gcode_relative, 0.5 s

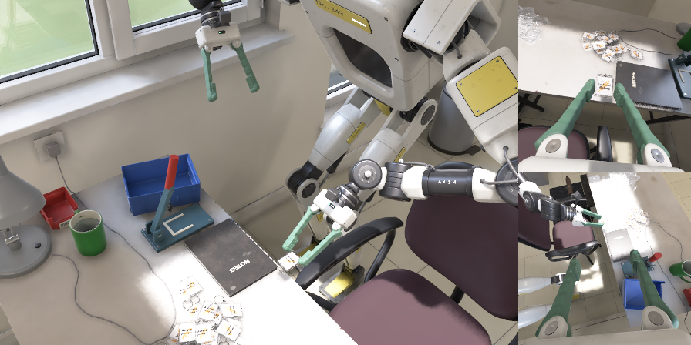R 518 12 365, 14 65 -75, 99 -13 8, 101. L 561 330 89, 82 1 -57, 1 -100 0, 39. Camera 1147 889 1044, -48 -58 -66, -79 61 3

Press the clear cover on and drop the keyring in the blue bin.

T1 G91 G1 X20.8 Y26.9 Z-9.8 A4.2 B19.1 C-6.3 S78.3
T2 G91 G1 X7.3 Y-26.0 Z62.9 A-1.7 B-3.3 C-17.7 S31.4
